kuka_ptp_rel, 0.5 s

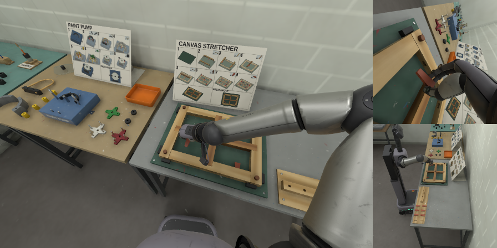R joints 124 26 42 124 -142 -25 55, 440 34 61, 36 -10 -93, 29 96 1, 16, tips 13 24 104, 20 52 105, 5 54 106, -8 36 47. Torso joints 775. Base. Head 7 53. Camera 124 8 581, 59 7 -80, 12 -99 0

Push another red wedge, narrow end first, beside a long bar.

PTP_REL {A1 -5.27, A2 0.20, A3 1.22, A4 -1.22, A5 -4.05, A6 -1.57, A7 -0.52}
GRIP(1.2)
